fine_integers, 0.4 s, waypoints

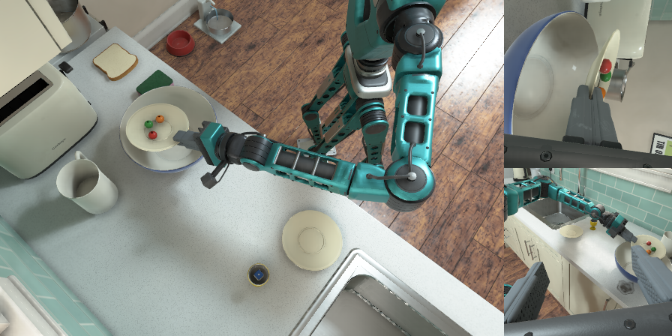R 342 -98 393, 3 96 -28, 96 4 26, 94. L 575 312 149, 82 -44 -38, 24 -34 91, 2. Camera 444 724 905, -4 -39 -92, -100 8 0
34210,-9843,39339,-12754,-16271,-12568,9400,57457,31153,14857,18532,8823,8168,219

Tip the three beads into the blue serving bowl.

34189,-9848,39343,-12753,-16272,-12570,9400,57825,31609,14909,20058,6714,9567,0
